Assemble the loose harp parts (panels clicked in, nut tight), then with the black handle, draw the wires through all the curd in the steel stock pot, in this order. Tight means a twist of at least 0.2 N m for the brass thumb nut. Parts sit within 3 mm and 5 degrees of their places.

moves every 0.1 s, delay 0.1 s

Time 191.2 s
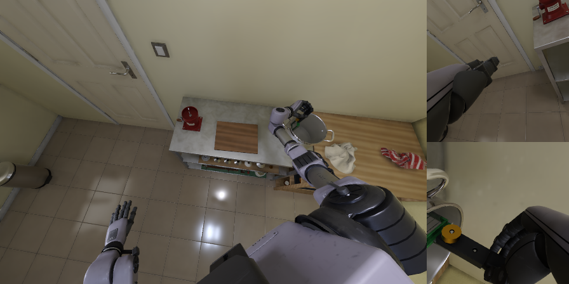C569 R642682366594527478522504598019t515529624i522563625m505563625r488562622l469561609e595638278 L410686221500600500540500408028t555396574i530357597m505350606r480356597l456380589e451629124 E468569

R534500492r500492497l499497499
R535499492r500492497l499497499
R536498492r500492497l499497499
R535499492r500492497l499498500
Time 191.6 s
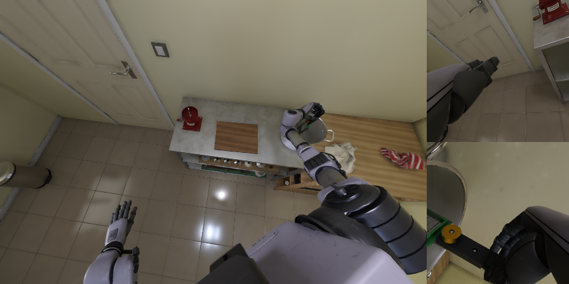C569 R657682362594527478522505598019t515529624i522563625m505563625r488562622l469561609e604634276 L409686221500600500540500408028t555396574i530357597m505350606r480356597l456380589e451629124 E468569

R534499492l498499500
R535499492l499498500
R535499492i497470486l499498500
R528499488l499498500
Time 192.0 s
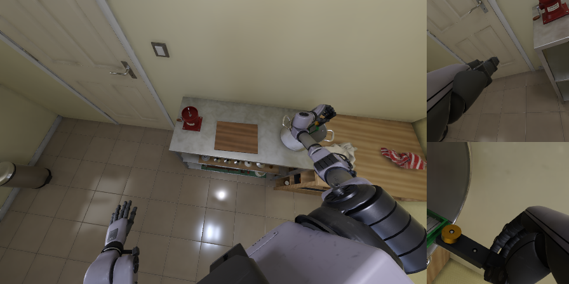C569 R672682359594527478522504598019t515529624i522563625m505563625r488562622l469561609e610630275 L409686221500600500540500408028t555396574i530357597m505350606r480356597l456380589e451629124 E468569

R516499482l499497499
R503500479t505549471l499497499
R493500479l499498500
R483499487r500493497l498499500
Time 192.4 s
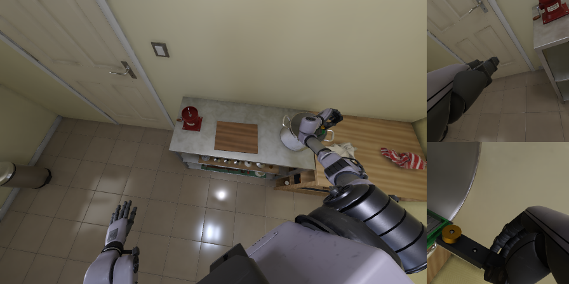C569 R672682350594527478521504598019t515529624i522564626m505563625r488562622l469561609e618628267 L409686221500600500540500408028t555396574i530357597m505350606r480356597l456380589e451629124 E468569

R473499499l499498500
R466499507l499497499
R465499509t506549472l499497499
R465500509l499498500
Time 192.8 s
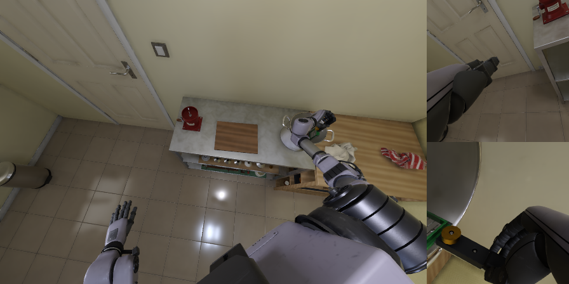C569 R658682352594527478521504598019t515529624i522563626m505563625r488562621l469561609e614632266 L409686221500600500540500408028t555396574i530357597m505350606r480356597l456380589e451629124 E468569

R464500509l498499500
R465499509l498498500
R466499509r500493498l499497499
R465500509l499498500
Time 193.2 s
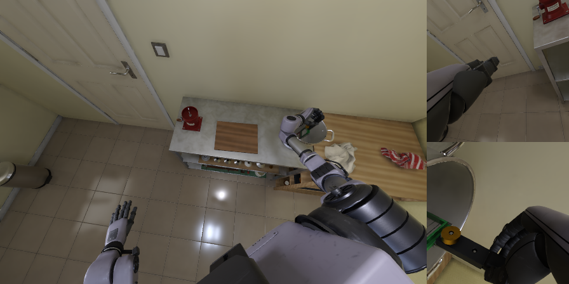C569 R645682356594526478521504598019t515529624i522563626m505563625r488562621l469561609e605637268 L409686221500600500540500408028t555396574i530357597m505350606r480356597l456380589e451629125 E468569

R465500509r500493498l498498500
R466499509l498498500
R466499509l499497499
R475499501l499497499
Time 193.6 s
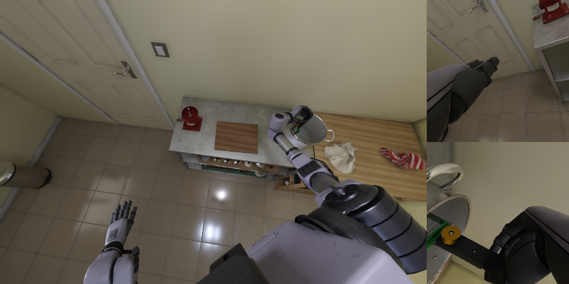C569 R629682359594527478522504598019t515529624i522564626m505563625r488562622l469561609e594641271 L409686221500600500540500408028t555396574i530357597m505350606r480356597l456380589e451629124 E468569

R492500488l499498500
R509500478l498499500
R515500476i497469485l498499500
R519499480l498498500
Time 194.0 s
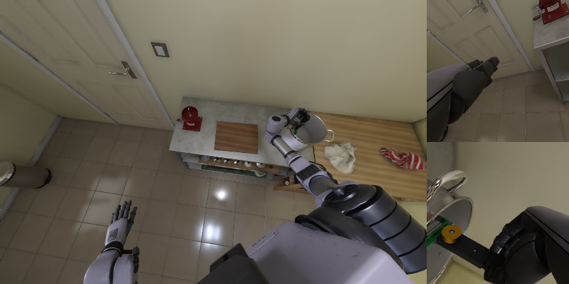C569 R631683352594527478521504598019t515529624i522564626m505563625r488562622l469561609e599641265 L409686221500600500540500408028t555396574i530357597m505350606r480356597l456380589e451629124 E468569

R527499486i497470485r500493497l498498500
R534499491l498497499
R536499493l499497499
R535499492i497470486l498497499
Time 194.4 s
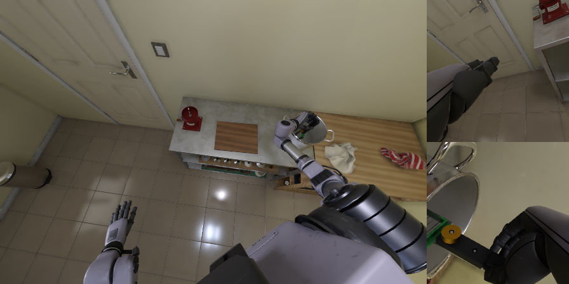C569 R646683347594527478522504598019t515529624i522563625m505563625r488562621l469561609e610637261 L409686221500600500540500408028t555396574i530357597m505350606r480356597l456380589e451629124 E468569

R535499492l498499500
R535499492l498499500
R535499492l498499500
R526499493l498498500
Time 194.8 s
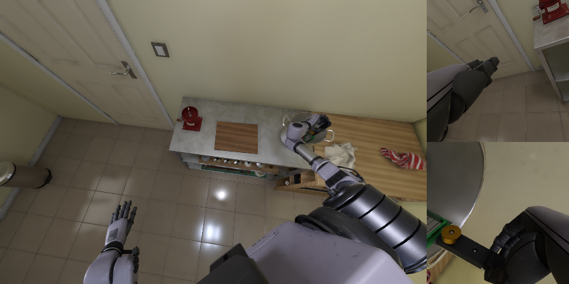C569 R659683344594527478522504598019t515529624i522563625m505563625r488562621l469562609e619630259 L409686221500600500540500408028t555396574i530357597m505350606r480356597l456380589e451629124 E468569

R512499497l498498500
R503499500r500493498l498498500
Rr500493498l498497500
Rl498497499
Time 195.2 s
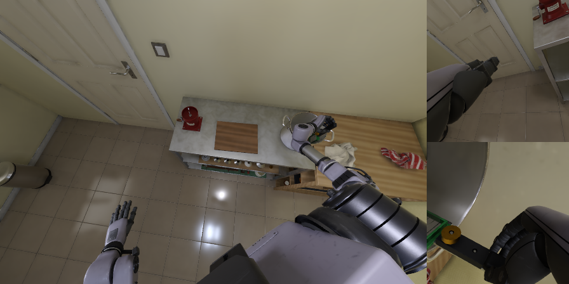C569 R662682343594527478522504598019t515529624i522563625m505563625r488562622l469561609e621628259 L409686221500600500540500408028t555396574i530357597m505350606r480356597l456380589e451629124 E468569

Rl498497499
Rl498497499
Rl498499500
R498496501m500484492l498499500
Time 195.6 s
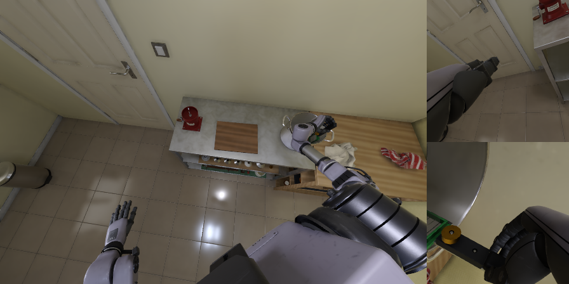C569 R662682343594527478522504598019t515529624i522563625m505563625r488562622l469561609e621628259 L409686221500600500540500408028t555396574i530357597m505350606r480356597l456380589e451629124 E468569

R494492503l498499500
R490483506l498498500
R485474509l498498500
R485464512l498498500
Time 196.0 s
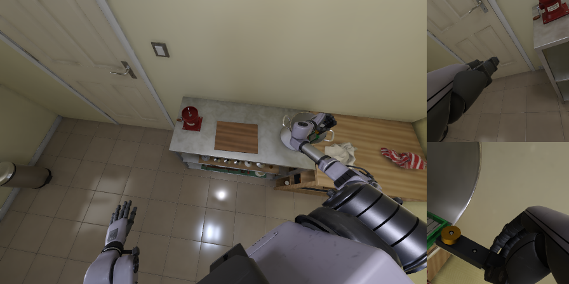C569 R658676345594527478521504598019t515529624i522563625m505563625r488562622l469562609e623626260 L409686221500600500540500408028t555396574i530357597m505350606r480356597l456380589e451629124 E468569

R487457516l498498500
R490451519l498498500
R492451519r500492497l498497499
R493449519r500492497l498497499
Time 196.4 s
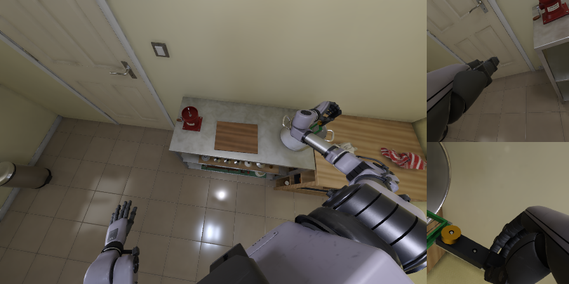C569 R653657352594527478521504598019t515529624i522563625m505563625r488562622l469561609e629616267 L409686221500600500540500408028t555396574i530357597m505350606r480356597l456380589e451629124 E468569

R494450519r500492497l498498500
R489453518r500493497l498499500
R480459515l498498500
R468471509l498498500
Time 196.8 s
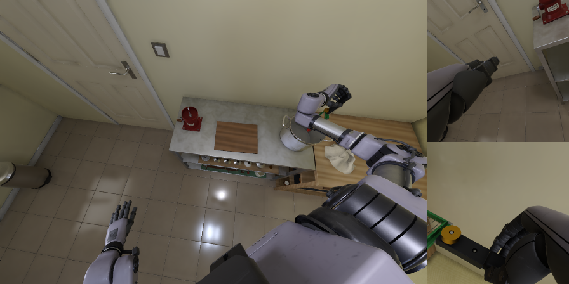C569 R646636360594527478521504598019t515529624i522563625m505563625r488562621l469561609e633603276 L409686221500600500540500408028t555396574i530357597m505350606r480356597l456380589e451629124 E468569

R457485502r500493498l498498500
R449496498r500494498l498498500
R447500497r500493498l498497499
R447500497r500493497l498497499
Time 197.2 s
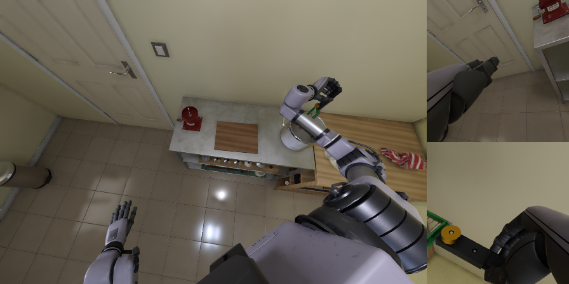C569 R628634359594527478521504598019t515529624i522563625m505563625r488562622l469561609e616625277 L409686221500600500540500408028t555396574i530357597m505350606r480356597l456380589e451629125 E468569

R448500497l498498500
R449499497r500493498l498499500
R448499497r500494498l498498500
R448499497l498498500
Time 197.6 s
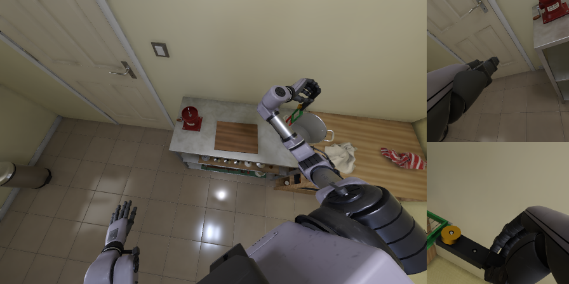C569 R602634357594527478521504598019t515529624i522563625m505563625r488563622l469562609e591640278 L409686221500600500540500408028t555396574i530357597m505350606r480356597l456380589e451629125 E468569

R449500497r500493497l498498500
R448500497l498497499
R448499497r500493498l498497499
R449499497r500494498l498498500
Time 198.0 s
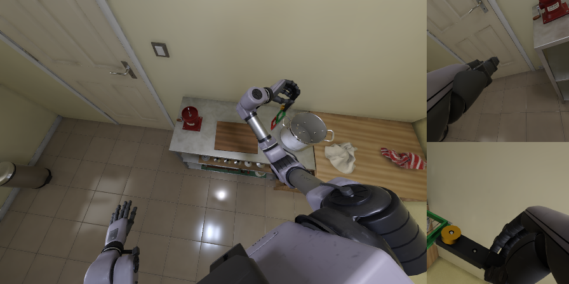C569 R580634356594527478521504598019t515529624i522563625m505563625r488562621l469561608e567645277 L409686221500600500540500408028t555396574i530357597m505350606r480356597l456380589e451629125 E468569

R448499497r500494498l498499500
R448500497r500493498l498498500
R449500497r500493498l498497499
R448500497r500493498l498498500
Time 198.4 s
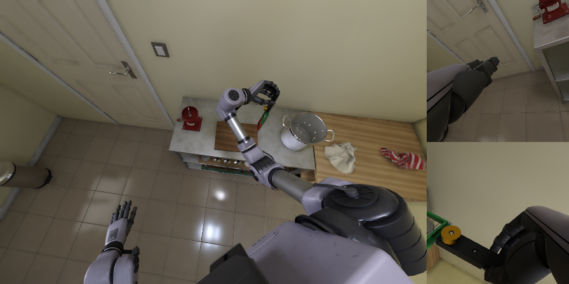C569 R558634354594527478521504598019t515529624i522563625m505563625r488562622l469561609e546643276 L409686221500600500540500408028t555396574i530357597m505350606r480356597l456380589e451629125 E468569

R449499497r500493497l498498500
R449499497r500493497l498498500
R452499497r500493497l498497499
R457499498r500493498l498497499
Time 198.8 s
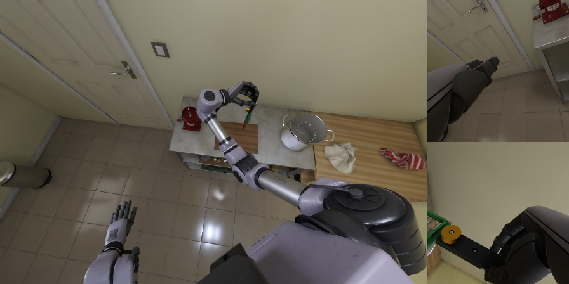C569 R537634353594526478522504598019t515529624i522563625m505563625r488562621l469561609e529638275 L409686221500600500540500408028t555396574i530357597m505350606r480356597l456380589e451629125 E468569

R464499499r500494498l498498500
R473500499r500494498l498499500
R481500499r500493498l498498500
R488499499r500493498l498498500
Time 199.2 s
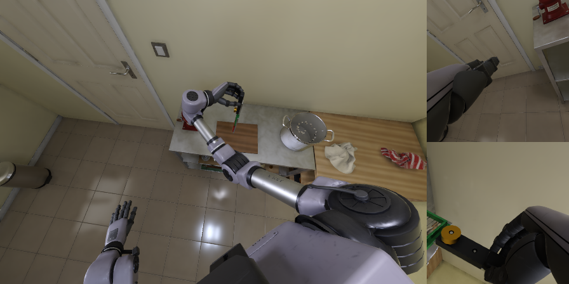C569 R527634353594527478522504598019t515529624i522563625m505563625r488563622l469562609e521633276 L409686221500600500540500408028t555396574i530357597m505350606r480356597l456380589e451629124 E468569

Rr500493498l498498500
Rr500493497l498497499
Rr500493497l498497499
Rr500493497l498498500
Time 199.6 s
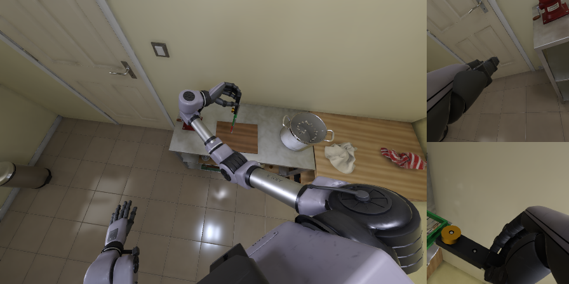C569 R525634352594527478522504598019t515529624i522563625m505563625r488562621l469561608e520632276 L409686221500600500540500408028t555396574i530357597m505350606r480356597l456380589e451629124 E468569

Rr500494498l498499500
Rr500494498l498498500
Rr500494498l498498500
Rr500493498l498498500
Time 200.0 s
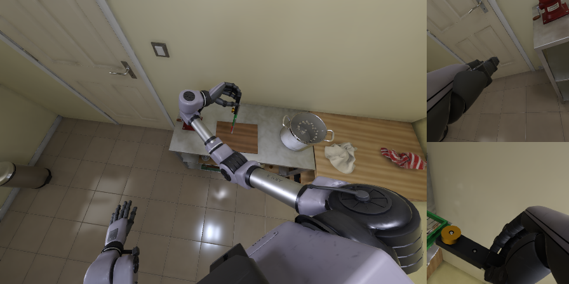C569 R526634352594527478522504598019t515529624i522563625m505563625r488563621l469562609e520632276 L409686221500600500540500408028t555396574i530357597m505350606r480356597l456380589e451629124 E468569

Rr500493498l498497499
Rr500493498l498497499
Rr500493498l498498500
Rr500493498l498499500
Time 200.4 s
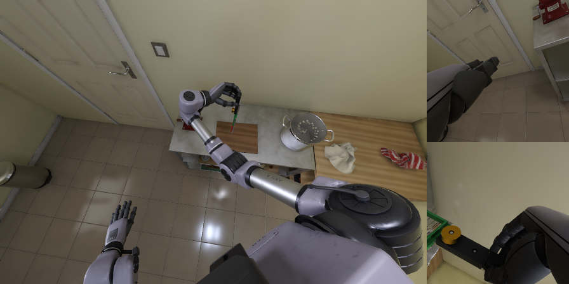C569 R526634352594527478522504598019t515529624i522563625m505563625r488562622l469561609e520632276 L409686221500600500540500408028t555396574i530357597m505350606r480356597l456380589e451629124 E468569

Rr500493497l498498500
Rr500493497l498498500
Rr500493497l498498500
Rr500493498l498497499
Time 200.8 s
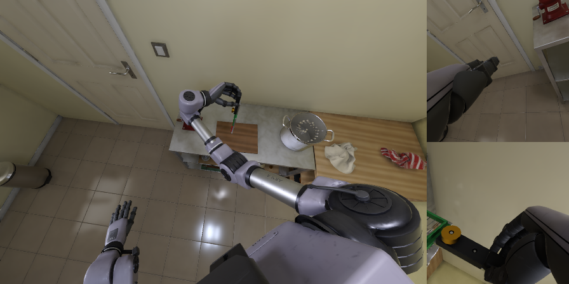C569 R526634352594527478522504598019t515529624i522563625m505563625r488562621l469562609e520632276 L409686221500600500540500408028t555396574i530357597m505350606r480356597l456380589e451629124 E468569

Rr500494498l498497499
Rr500493498l498498500
Rr500493498l498499500
Rr500493498l498498500
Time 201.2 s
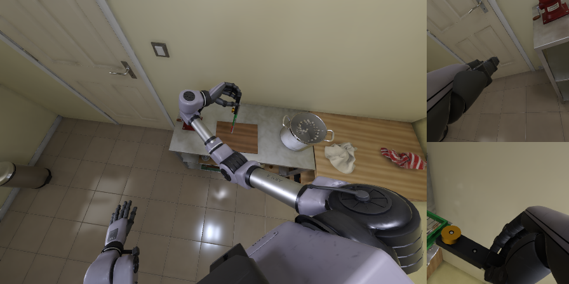C569 R526634352594527478522504598019t515529624i522563625m505563625r488563622l469562609e520632276 L409686221500600500540500408028t555396574i530357597m505350606r480356597l456380589e451629124 E468569

Rr500493497l498498500
Rr500493497l498498500
Rr500493497l498497499
Rr500494498l498497499
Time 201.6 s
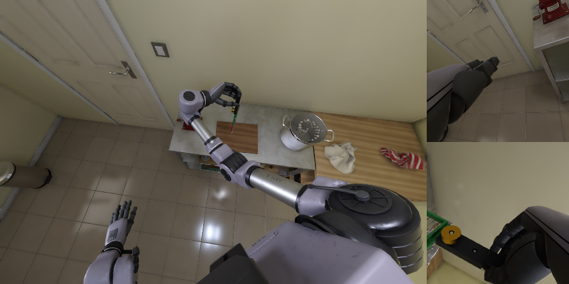C569 R526634352594527478522504598019t515529624i522563625m505563625r488562621l469561609e520632276 L409686221500600500540500408028t555396574i530357597m505350606r480356597l456380589e451629124 E468569

Rr500494498l498498500
Rr500494498l498499500
Rr500494498l498498500
Rr500493498l498498500
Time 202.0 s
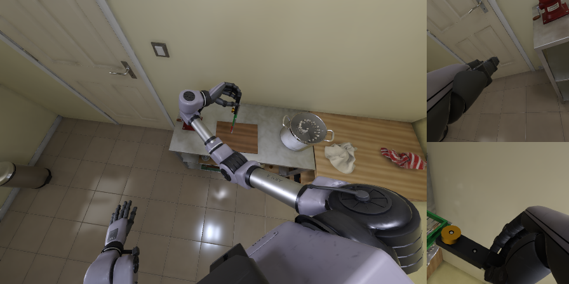C569 R526634352594527478522504598019t515529624i522563625m505563625r488563621l469562609e520632276 L409686221500600500540500408028t555396574i530357597m505350606r480356597l456380589e451629124 E468569

Rr500494498l498498500
Rr500493498l498497499
Rr500493498l498497499
Rr500493498l498498500
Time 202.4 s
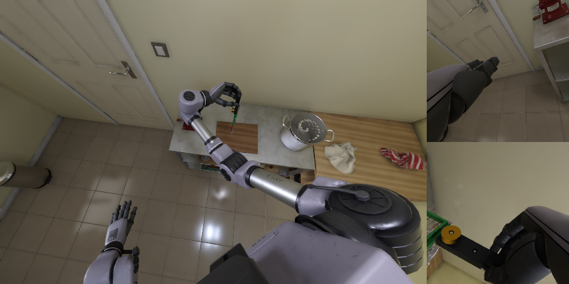C569 R526634352594527478522504598019t515529624i522563625m505563625r488562622l469561608e520632276 L409686221500600500540500408028t555396574i530357597m505350606r480356597l456380589e451629124 E468569

Rr500493498l498498500
Rr500493497l498498500
Rr500493497l498497499
Rr500493497l498497499
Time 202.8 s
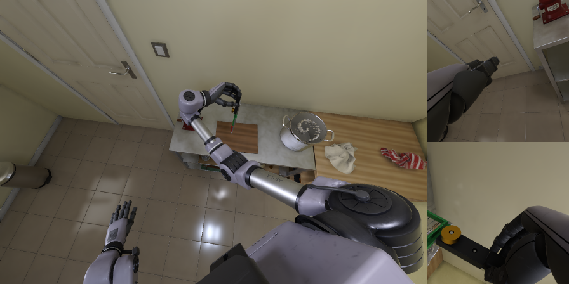C569 R526634352594527478522504598019t515529624i522563625m505563625r488562621l469561609e520632276 L409686221500600500540500408028t555396574i530357597m505350606r480356597l456380589e451629124 E468569

Rr500494498l498498500
Rr500494498l497499500
Rr500494498l498498500
Rr500493498l498498500
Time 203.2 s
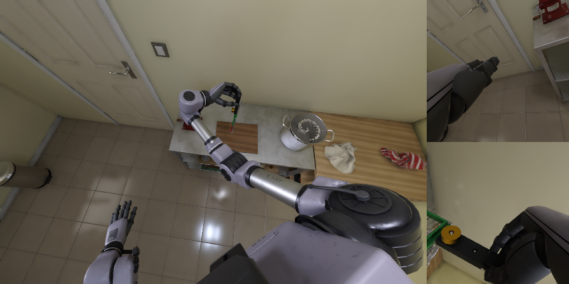C569 R526634352594527478522504598019t515529624i522563625m505563625r488562621l469562609e520632276 L409686221500600500540500408028t555396574i530357597m505350606r480356597l456380589e451629124 E468569

Rr500493498l498498500
Rr500493498l498498500
Rr500493498l498497499
Rr500493497l498497499
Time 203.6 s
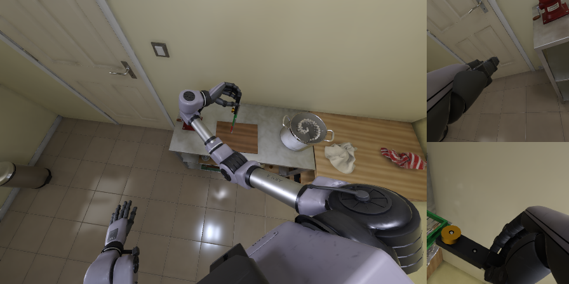C569 R526634352594527478522504598019t515529624i522563625m505563625r488562622l469561609e520632276 L409686221500600500540500408028t555396574i530357597m505350606r480356597l456380589e451629124 E468569

Rt507549472r500493497l498498500
Ri497470485r500493498l497499500
Rr500494498l497498500
Rr500494498l498498500
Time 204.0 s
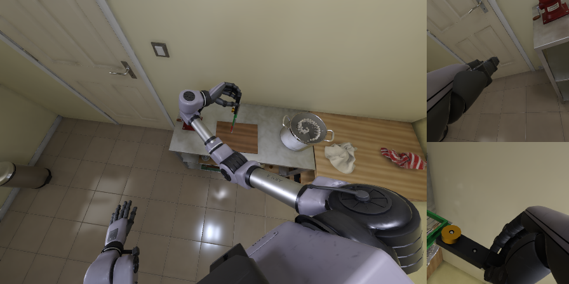C569 R526634352594527478522504598019t515529624i522563625m505563625r488562622l469562609e520632276 L409686221500600500540500408028t555396574i530357597m505350606r480356597l456380589e451629124 E468569

Rr500493498l498498500
Rr500493498l498498500
Rt506549472r500493498l498497499
Rr500493497l498497499
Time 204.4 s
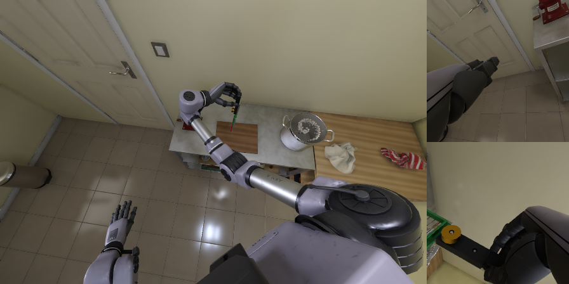C569 R526634352594527478522504598019t515529624i522563625m505563625r488562622l469561609e520632276 L409686221500600500540500408028t555396574i530357597m505350606r480356597l456380589e451629124 E468569

R499500500r500493497l498498500
R495504501r500493498l497499500
R490510503r500494498l497499500
R482517505r500494498l498498500
